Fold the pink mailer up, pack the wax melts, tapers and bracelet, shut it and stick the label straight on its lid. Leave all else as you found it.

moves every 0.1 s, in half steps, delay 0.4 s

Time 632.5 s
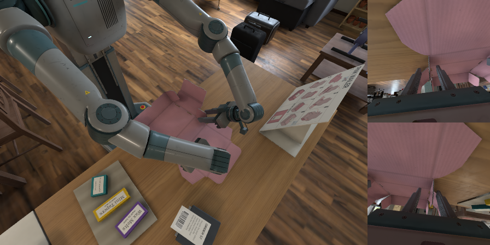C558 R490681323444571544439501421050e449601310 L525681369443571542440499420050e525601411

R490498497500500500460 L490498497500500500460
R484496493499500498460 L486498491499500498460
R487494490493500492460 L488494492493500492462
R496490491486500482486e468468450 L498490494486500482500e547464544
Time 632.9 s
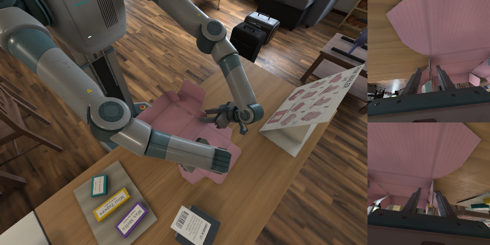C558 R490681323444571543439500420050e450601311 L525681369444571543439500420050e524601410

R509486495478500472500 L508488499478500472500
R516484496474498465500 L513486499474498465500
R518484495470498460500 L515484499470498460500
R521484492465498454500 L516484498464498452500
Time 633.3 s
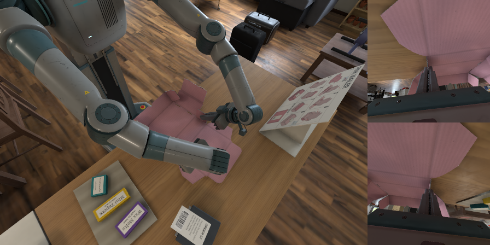C558 R489681322444572542439500420003e447601308 L523681367444571543439500420002e524601410

R522484491460498447500 L518486497459498445500
R524486491457498439500e432444440 L521488498455498438500e548432595
R525490493453496434500 L522490500451498435500e537436580
R525494493453496433500 L523494500451500433500e527454571
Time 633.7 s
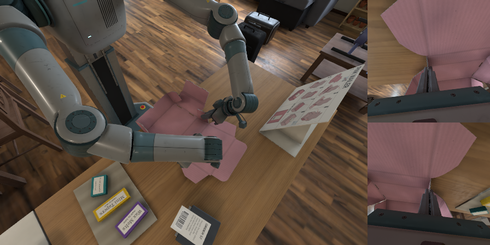C558 R491679321458585531440499420002e438592296 L525679367458585532440501420002e536591424

R525498493453496433500 L521498498453498433500e518472551
R524504491453498433500 L521504498453498433500e509500535
R524508491453498433500 L522508496454498432500e502530523
R524512491455498434500 L520512497455498434500e496556512
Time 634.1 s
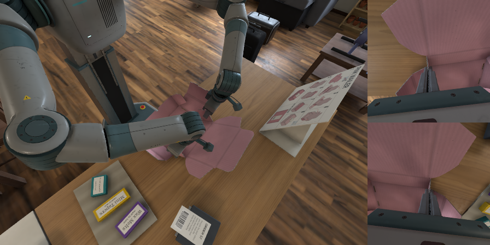C558 R495677320488599508441500419002e427583286 L528677366489599509442500419002e545580440

R524514491457498439500 L519514495459498439500
R522514491464498445500 L519514495464496445500
R521514492469498454500 L517514494469498454500
R515510494479498467500 L513510495479498467500
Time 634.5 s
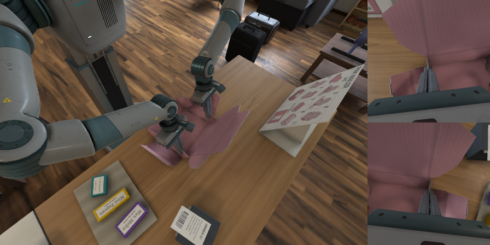C558 R499677318526595481443500418002e420582281 L532677365526595481443500418002e547578448

L506506498
R503502501
R501500502
hold
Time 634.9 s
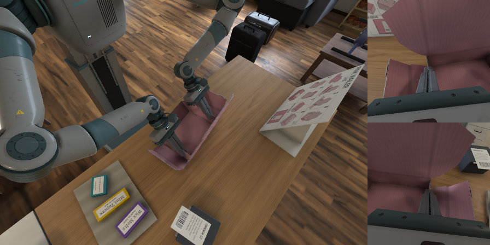C558 R503679317554576463444500417002e416594282 L535679364554576463444500417002e546590449

hold
L498498501
hold
hold
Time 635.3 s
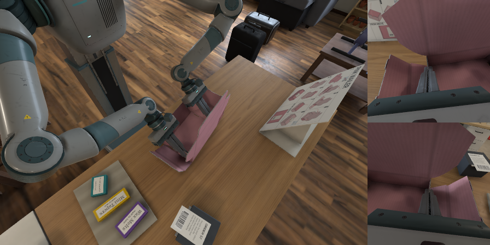C558 R504680316560569460444500417002e415598283 L536679364560569460444500417002e545594448

hold
R499510503 L498498501500500500540
R499518503 L498500501500500500540
L499498503500500500540
R498518501 L495490504503502501540
L476448509517514504540e511444496
L455406517533526509540e516392487
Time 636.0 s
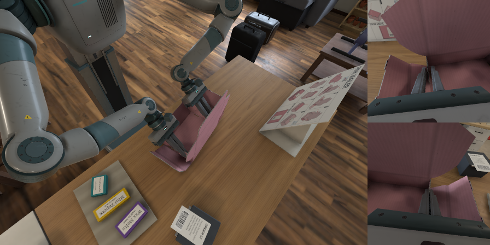C558 R504680316560569460444500417002e415598283 L535679364560569460444500417032e545594448

L443394524545540506531e518364485
L439410532548550503500e509370484
Re501506502 L443436535547558499500e503384486
L447450535545562495500
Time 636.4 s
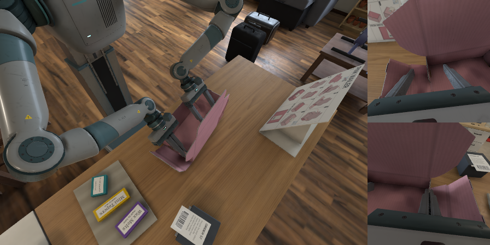C558 R504680317561568459444500417002e415599283 L533675365557572461441503419112e545592448

L453460533545562493500
L455468533545564493500
L458478529545564493500e483418472
L461488528543564494500e483420472
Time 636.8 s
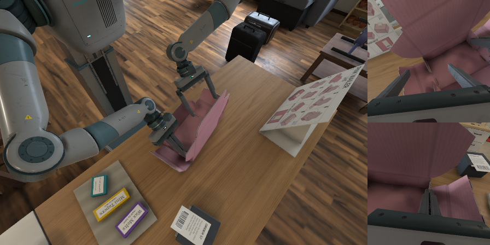C558 R504680317561568459444500417002e415599283 L524661370546582466421521442128e547571446

L463498527541564495500e484436474
L466510528537566496500e491470488
L470522527536568499500e497496497
L474532523532566500500e499508496
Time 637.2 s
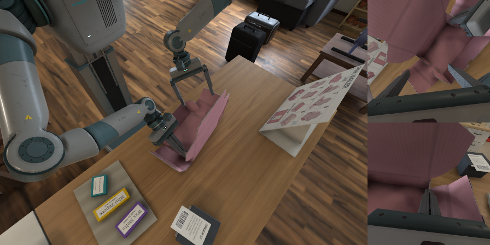C558 R504680317561568459444500417002e415599283 L516656375539588472408534481128e546556443

L481546518528560500500e504532499
L487560511523550500500e507548495
L494582507516534498500e510592498
L504594499508518499500e510610505
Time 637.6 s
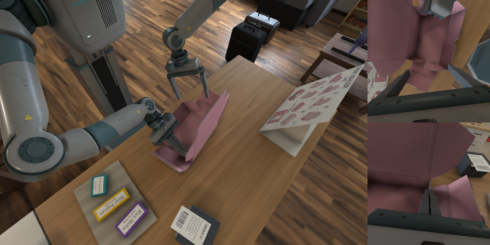C558 R504680317561568459444500417002e415599283 L511658379531593478410536525128e544549440

L517574489503506503500
L533536479503500507500
L545498472503498507500
L546478469505500507500
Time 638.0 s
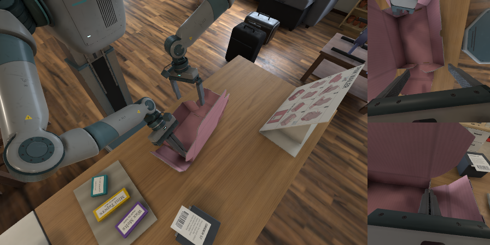C558 R504680317561568459444500417002e415599283 L509669381526595483421531552128e545556439

L546476469505500507500
L542482471505500509500
L532502477509500513500
L522516485511500517500
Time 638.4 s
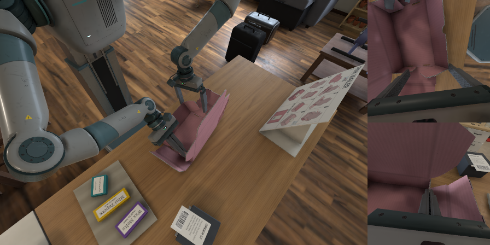C558 R504680317561568459444500417002e415599283 L514675378522596485420527554128e546565441

L512528491
L505530496
L501522497501498502500
hold
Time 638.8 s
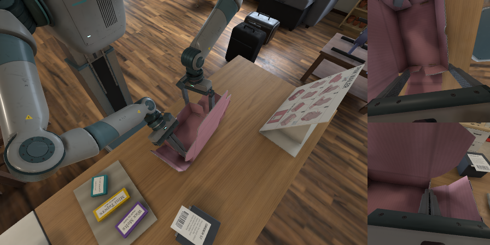C558 R504680316561568459444500417002e415600284 L520673374516598489419519555128e546561442

L500518500
hold
hold
hold
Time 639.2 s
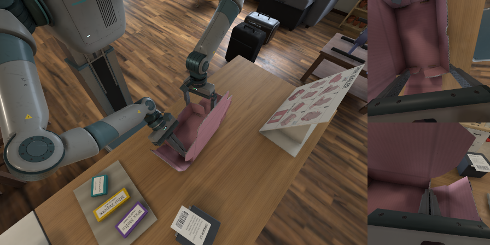C558 R504680316561568459444500417002e415600284 L521675373513599491418516555128e546563441

R502512510501498504540 L509518496502504506472
R504502516501498504540 L519518493503508507500
R505486519503498503540e517486504 L519518493
R499454513501498504540
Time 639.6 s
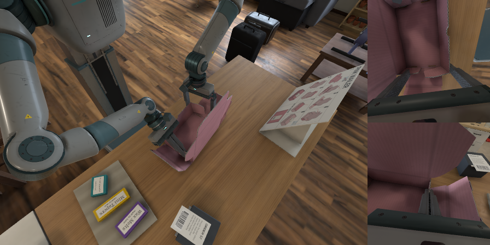C558 R504680316561568459444500417002e415600284 L521676373514599491418517555128e546563441

R475424518501492519540
R453402518500484539540e510384477
R444398511494474552540e514362480
R445410502487466556540e514358486
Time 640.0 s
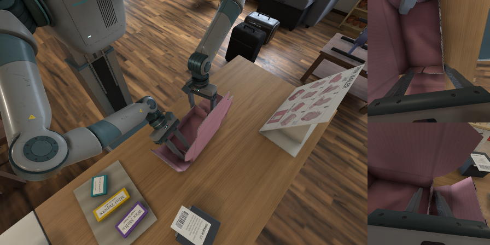C558 R505679318560569460444500417042e417600284 L524675371515598489420518557102e546563442

R447426490484460558528
R449434479483460556500
R447442469481460557500 L497522508507502506500
R446450461481460557500
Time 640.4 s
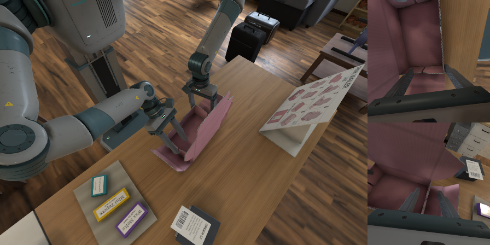C558 R498664321549579464454488412075e418584281 L524675371514598489420518557102e546563442

R447460452481458557500e502410510
R446468444481458557500
R450476427483454545500
R453486411485450534500
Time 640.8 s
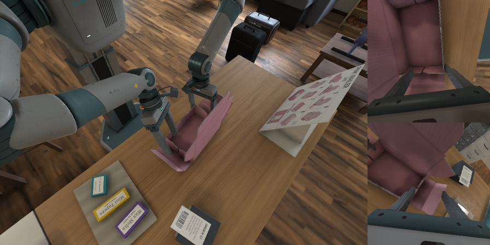C558 R489654317531588464482469407088e419564280 L524675371515598489420518557102e546563442

R457512401491448521500
R463534403495452510500
R473534431499466503500
hold
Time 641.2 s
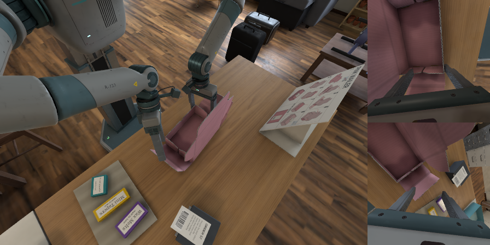C558 R481649307515591461516458410088e418551281 L524675371515598490420518557102e546563441

R496506491
hold
hold
hold
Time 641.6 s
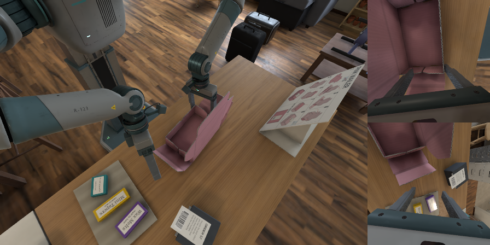C558 R475653293519591463540458419088e403552275 L524675371515598490420518557102e546563442

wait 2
R504500500
hold
R504502500
hold
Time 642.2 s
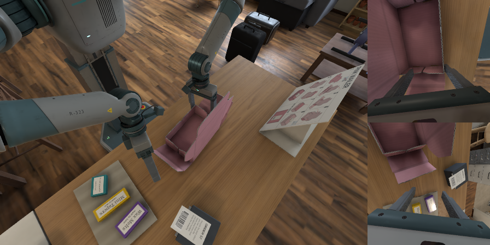C558 R474653292520591463541458419088e400552274 L524675371515598490420518557102e546563441

R503500501
hold
hold
R502536506500502500500
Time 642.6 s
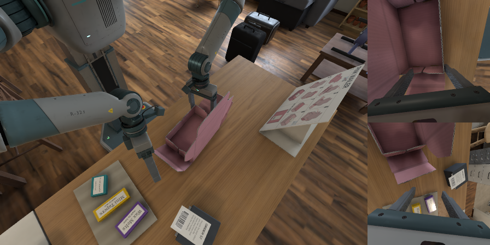C558 R475654292520591463541458419088e401552274 L524675371515598490420518557102e546563441

R505566513500504500500e521562498
R518560536e541566506
R539524556e563538519
R557480576
R567454590
R571448595
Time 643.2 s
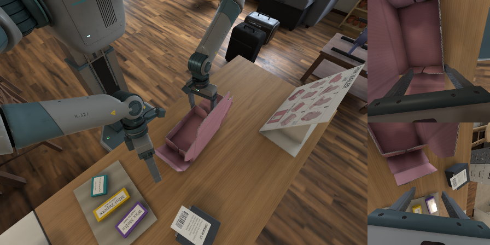C558 R475658293519591463541458419088e402556274 L524675371515598490420518557102e546563441

R568454594
R564476587e590490551
R561500579e587504552
R553528570
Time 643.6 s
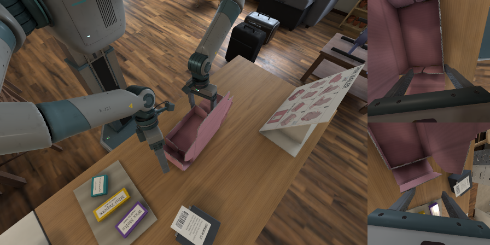C558 R483659303519591462540458419088e414559278 L524675371515598490420518557102e546563441

R547548561500500500500 L496522506
R537570550
R529584536
R521586505502498499500
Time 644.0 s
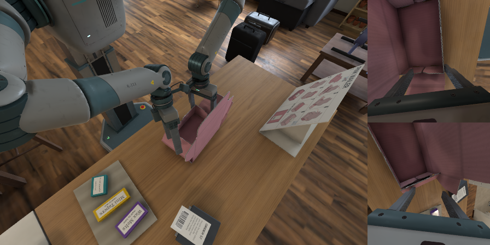C558 R493654318519591462540458419088e429557286 L524675371515598490420518557102e546563441

R516576475502492499500e497546497
R505560462501478497500 Le500510496
R495544465499462498500
R484526476499452498500
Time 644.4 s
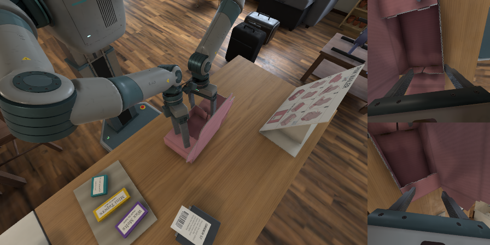C558 R500663326518590461540457419087e439565293 L524675371515598490420518557102e546563441

R481514484497452499500
R479512485498460501500
R480516482497468503500
R481524484
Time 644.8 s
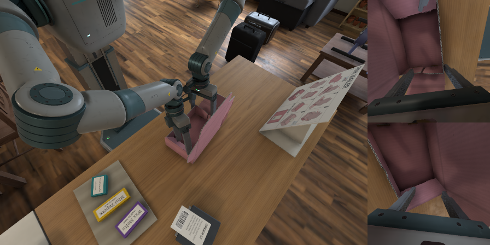C558 R502674323522591465548458423088e438570292 L524675371515598489420518558101e546562441

R480534488495492504500
R483538494496502506500
R483542496498506507500
R481540495502506510500
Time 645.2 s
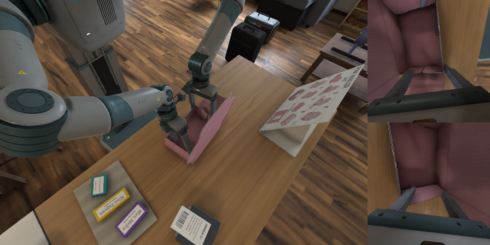C558 R501674323532590472563458435088e432569288 L524675370514598489421518558101e546562441

R481538495
hold
hold
L494498507507496508487
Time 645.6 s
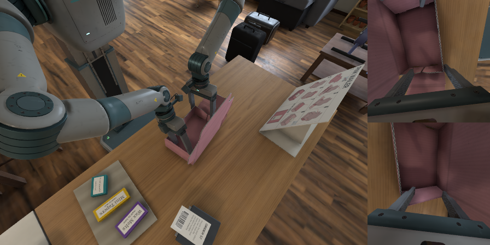C558 R501675323535589469563454438090e431571288 L524675370514598489421518558101e546562441

L491470504507496506500
L489424504503496501500
L496382500495494493500e497416520
L517372511489482483500
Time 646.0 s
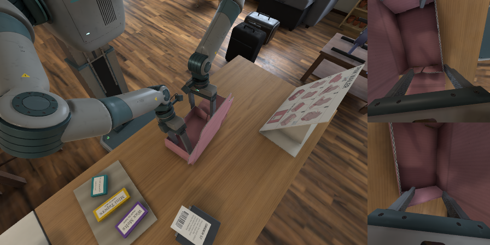C558 R501675323535588467562452438090e432572288 L524676370514598489421518558100e546562441

R484532502509500512500 L547386522485468473500
L586414546485456467500
R484532502 L612440568485448467500
L617468596490448474500e515488589
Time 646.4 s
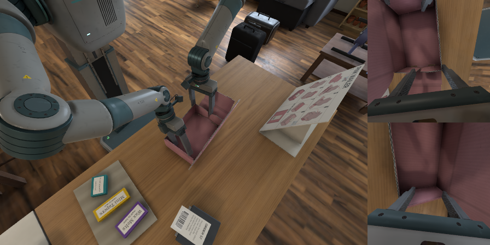C558 R501676322534588467562452438090e432572288 L523667371515598490420518557088e546556442

L603494612494452485500e518516609
L584526611498464494500e518548609
L566550594501476497500
L543546563502486499500
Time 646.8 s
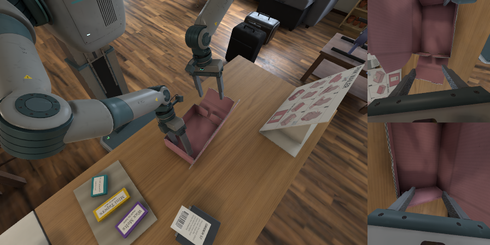C558 R501676322534588466562452438090e433572288 L534650377533593486414536537087e546546451

L522528530
hold
hold
hold
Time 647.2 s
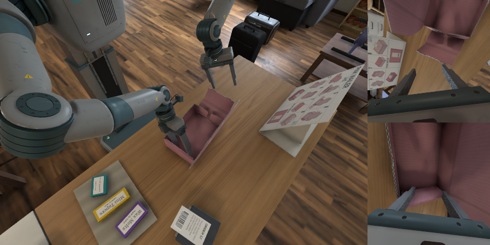C558 R501676322534588466562452438090e433572288 L550652395541591492410542515087e549551469

hold
hold
hold
L500502494
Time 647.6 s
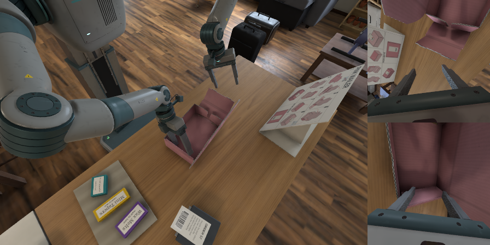C558 R501676322534588466562452438090e433572288 L553656399542591494410542513087e550554472

hold
hold
hold
hold
L499526475499506498500
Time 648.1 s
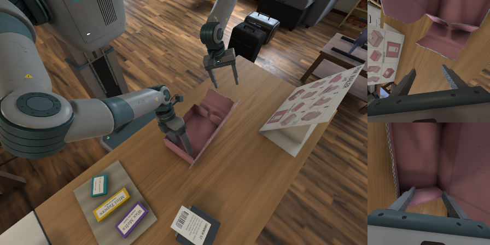C558 R501676322534587466562452438090e433572288 L553656399542591494410542513087e550554472

L498546451499510498500
L483540434500510500500
L465510426
L444476417e490490412
L433454410e483476401
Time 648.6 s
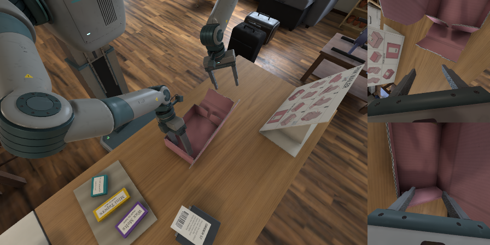C558 R501676322534587466562452438090e433572288 L553658397542591493411542514087e550554471

L427448406e479472396
L428454408e473478397
L433478415
L438502423
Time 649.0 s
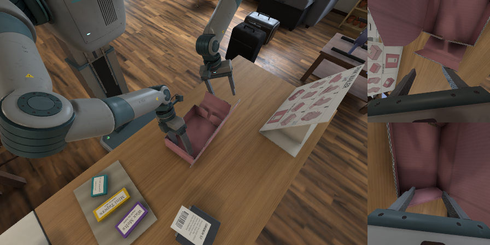C558 R501676322535588466562452439090e433572289 L547660385541591492411542517087e549558460

L445526431
L453548439
L462570451
Re495512498 L472584461e481564445
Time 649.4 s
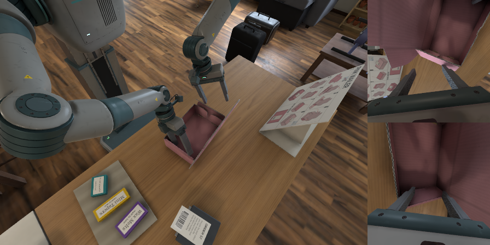C558 R501676322535587466562452438090e433572288 L536653370542591492411542517087e546554443

L502586478500502500500e491558471
L529576493500506500500
L536558505498522501500
R481530495511502511500 L527540513497540499500
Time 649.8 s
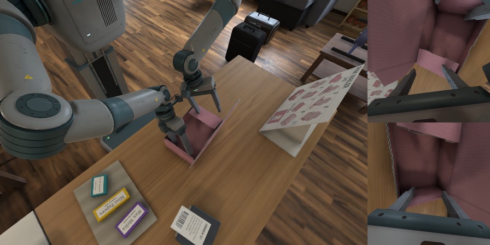C558 R501676322535588466562452438090e433572288 L529661360542591492411542517087e541560430

R481524484511500511500 L516524520499550498500
R480516471509496512500 L511512522499552498500
R483508466509494512500 L513512523502544499500e518488547
R482502464505492513500 L515512522504536499500
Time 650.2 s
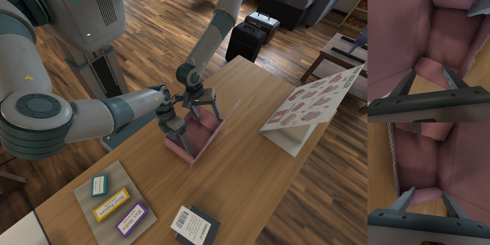C558 R501676323535588467563452439090e433572288 L531673359540591489412541523088e541568427

R481502467 L515514522506524498500
R481506473 L513514523
R480516482 L509522524
R477526485 L507532525
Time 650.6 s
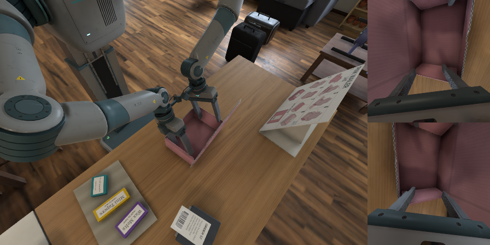C558 R501675322536589471565454440089e430572287 L532674360535590476421543545088e544567436

R476536488 L506542526
R477544490500502511500e506514504 L503550525510500498500
R478546493500508511500e512518508 L500550522509494501500
R481544496502514512500 L496548519510488503500
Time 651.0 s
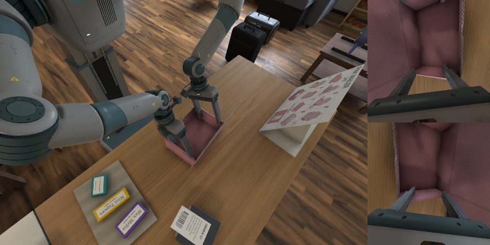C558 R501675320536589473566455440089e428570285 L532675360534590473425543550088e545566439

hold
R481540496 L496540519510490509500
R481538496508508514500 L497540520
hold
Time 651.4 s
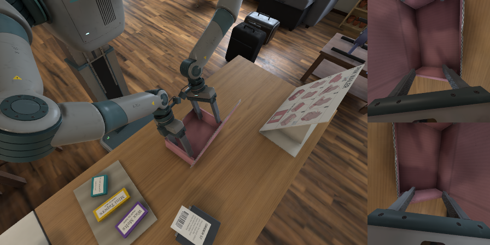C558 R501676320537588470565452441090e429571286 L532676360538588472426547549090e545569438

hold
hold
hold
hold
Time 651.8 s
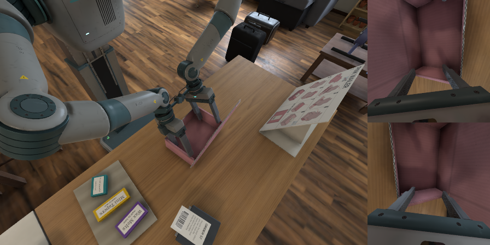C558 R501677321536587467563451439090e431572288 L532676360542587473427550546090e544570436

hold
hold
hold
R493508494511514513500 L499510509510480515500
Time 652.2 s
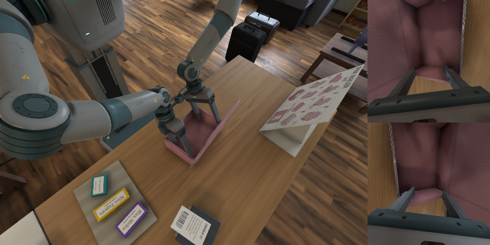C558 R501677321536587466562451439090e432573288 L532677360542587473427550546090e544570435

R506476493511522513500 L502476499510466515500
R510428494511530513500e506478504 L500428496508460516500e491442478
R507386495509534507500e505420502 L500382500505464513500e496414495
R473386491511538500500e479422485 L507366523505482518500e508402538
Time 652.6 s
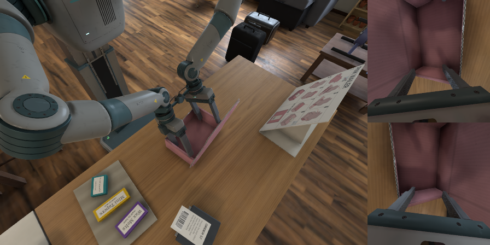C558 R501677321536587466562451439090e432573288 L532677360542587473427550546090e544570435

R432422473515544494500e444440466 L519388559509498524500
R384466440518548491500e387482434 L539418596510512532500
R358486411519550488500 L553436610511518534500
R353496392519552488500 L551442594512520532500
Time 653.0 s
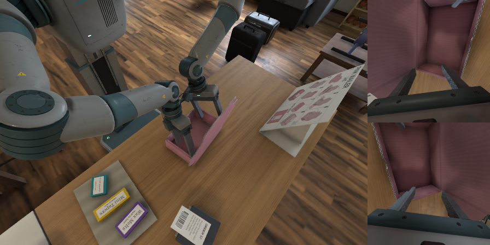C558 R503666319526590466554457428088e433568288 L533665359540590484416543533087e543563433

R368500386521554488500 L540442560513520529500
R394502380523560487500e335510455 L542438509515522527500
R418504375523564487500 L556438468515522522500
R439504376523566487500 L572440431516524520500
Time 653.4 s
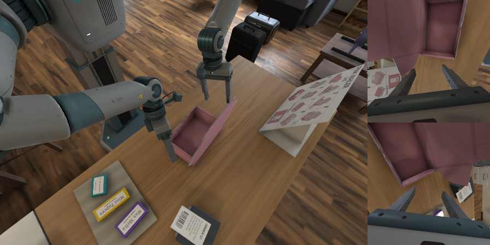C558 R485658309522592468530462412088e418560280 L539651374523597488412526540087e547550452

R451508379523564487500 L582446413515522518500
R456508382524564484500 L567456425511518513500
R456508382524566484500 L538474455
R455516384523566482500e431518499
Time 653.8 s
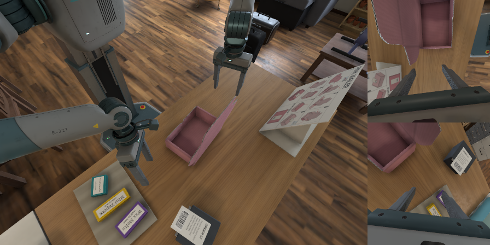C558 R468658289519594473495474404088e388562270 L548640375507600494415509552087e548546461

R455528389522562485500e445520502
R466528417515546488500e468516501
R481518450508528493500e485514501 Le497498493
hold
